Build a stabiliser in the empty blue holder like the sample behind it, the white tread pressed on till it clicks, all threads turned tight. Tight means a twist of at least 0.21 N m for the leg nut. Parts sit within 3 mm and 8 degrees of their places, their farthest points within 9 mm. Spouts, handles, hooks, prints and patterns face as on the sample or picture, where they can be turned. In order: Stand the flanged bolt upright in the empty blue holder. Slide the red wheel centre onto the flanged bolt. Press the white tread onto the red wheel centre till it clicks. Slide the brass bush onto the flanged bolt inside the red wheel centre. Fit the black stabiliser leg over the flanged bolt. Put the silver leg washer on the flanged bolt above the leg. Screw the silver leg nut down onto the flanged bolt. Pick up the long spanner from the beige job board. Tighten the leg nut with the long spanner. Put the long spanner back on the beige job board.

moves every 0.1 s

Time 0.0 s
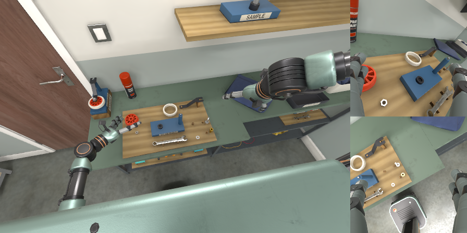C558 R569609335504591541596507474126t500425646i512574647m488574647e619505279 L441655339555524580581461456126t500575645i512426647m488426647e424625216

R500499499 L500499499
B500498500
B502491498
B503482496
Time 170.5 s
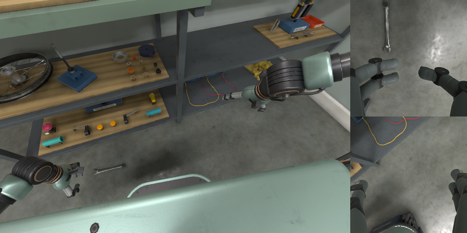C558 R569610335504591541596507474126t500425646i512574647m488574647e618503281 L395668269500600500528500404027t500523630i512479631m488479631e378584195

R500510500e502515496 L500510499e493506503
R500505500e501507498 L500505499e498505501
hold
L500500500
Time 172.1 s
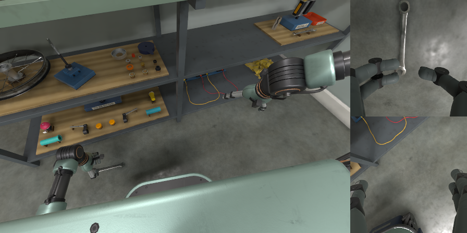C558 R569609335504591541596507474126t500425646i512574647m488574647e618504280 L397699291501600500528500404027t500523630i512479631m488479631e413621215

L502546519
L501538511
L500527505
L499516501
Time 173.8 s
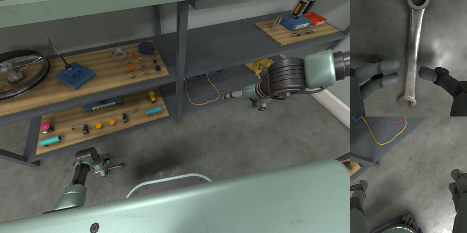C558 R569609335504591541596507474126t500425646i512574647m488574647e618504280 L397724296500600500526500403027t500523630i512479631m488479631e421623232

L500510500
L500507500
L500505501
L500503500
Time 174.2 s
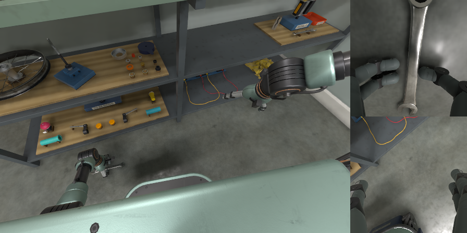C558 R569609335504591541596507474126t500425646i512574647m488574647e618504280 L397727296500600500526500403027t500523630i512479631m488479631e421623235

hold
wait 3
L501499498
L501500497
hold
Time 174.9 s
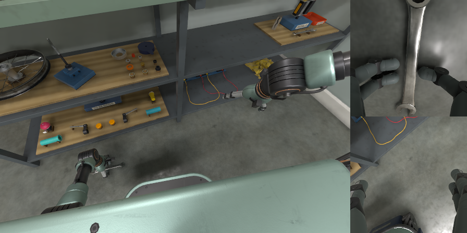C558 R569609335504591541596507474126t500425646i512574647m488574647e618504280 L397727296500600500526500403026t500522630i512479631m488479631e421623235

L500501499
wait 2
Lt500495500i500505500m500505500
hold
Li500505500m500505500
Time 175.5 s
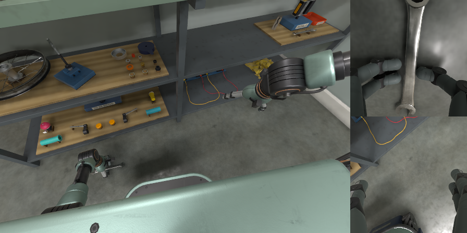C558 R569609335504591541596507474126t500425646i512574647m488574647e618504280 L397727295500600500526500403020t500519629i512482630m488482630e421623235

Lt500497500i500505500m500505500
Lt500502500i500505500m500505500
Li500505500m500505500
Li500505500m500505500
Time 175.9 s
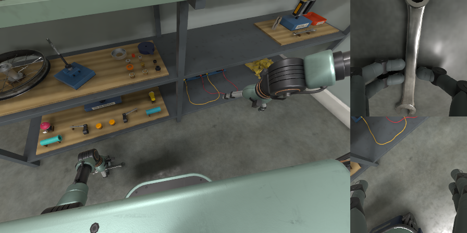C558 R569609335504591541596507474126t500425646i512574647m488574647e618504280 L397727296500600500526500403015t500520629i512488631m488488631e421623235

Li500505500m500505500
Lt500499500i500501500m500501500
Lt500496499i500500499m500500499
Lt500494498i500501498m500501498
Lt500494498i500503498m500503498
L500500499i500504498m500504498
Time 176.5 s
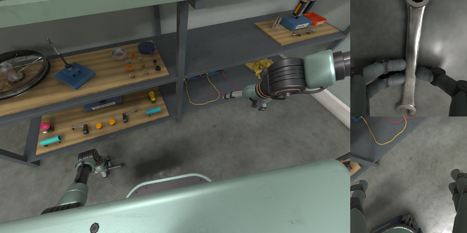C558 R569609335504591541596507474126t500425646i512574647m488574647e618504280 L397727295500600500526500403013t500518629i512488630m488488630e421623235

Lt500495498i500505498m500505498
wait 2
Lm500504499
L500499500
hold
L500499500
L500498500
hold
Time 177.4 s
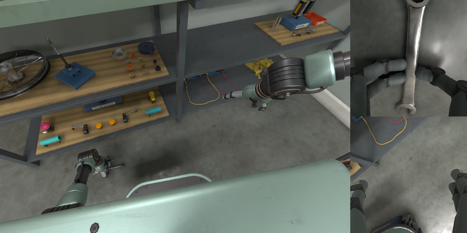C558 R569609335504591541596507474126t500425646i512574647m488574647e618504280 L397727295500600500526500403011t500517629i512489630m488489630e421623234

Lt500498500i500502500m500503499
hold
hold
L500499500
L500498500
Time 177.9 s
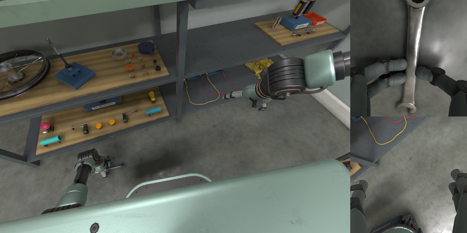C558 R569609335504591541596507474126t500425646i512574647m488574647e618504280 L397726295500600500526500403011t500518630i512490631m488489631e421623234

L500497500t500496499i500503499m500504499
L500496500t500495498
L500495500i500504499
L500494500t500495497i500505498m500505498
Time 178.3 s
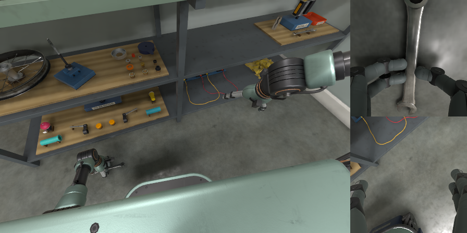C558 R569609335504591541596507474126t500425646i512574647m488574647e619504280 L397725295500600500526500403011t500517630i512490631m488489631e421623233

L500493500
L500491500t500494497m500505497
L500491501
L500491500
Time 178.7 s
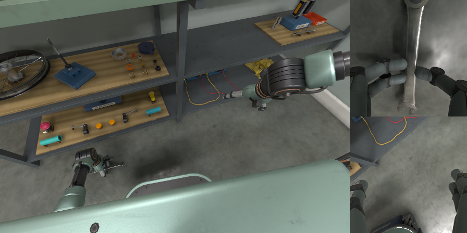C558 R569609335504591541596507474126t500425646i512574647m488574647e619504280 L397722295500600500526500403011t500517630i512490631m488490631e421623231

L500492500
L500492500
hold
hold
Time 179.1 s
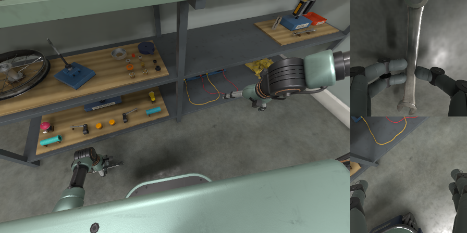C558 R569609335504591541596507474126t500425646i512574647m488574647e619504280 L397720295500600500526500403011t500517630i512490631m488490631e420624229

hold
L500498500500502500500
L500496499500504500500
L500494498500508500500
L500492497500511500500
